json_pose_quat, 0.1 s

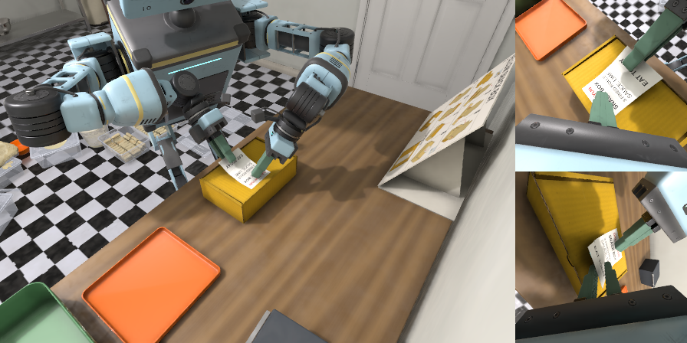R 487 -62 96, 68 19 -71, 68 20 71, 14. L 560 -23 85, -11 -58 -80, -84 49 -23, 0. Base. Camera 1070 -312 642, -63 36 -69, 53 85 -4
{"right": {"position": [0.487, -0.062, 0.096], "rotation": [0.232, 0.556, 0.738, 0.304], "gripper": 0.014}, "left": {"position": [0.560, -0.023, 0.085], "rotation": [0.197, 0.444, -0.839, 0.244], "gripper": 0.000}, "base": [0.000, 0.000, 0.000]}

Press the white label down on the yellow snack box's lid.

{"right": {"position": [0.502, -0.106, 0.100], "rotation": [0.231, 0.557, 0.738, 0.304]}, "left": {"position": [0.560, -0.022, 0.080], "rotation": [0.196, 0.445, -0.841, 0.238]}}
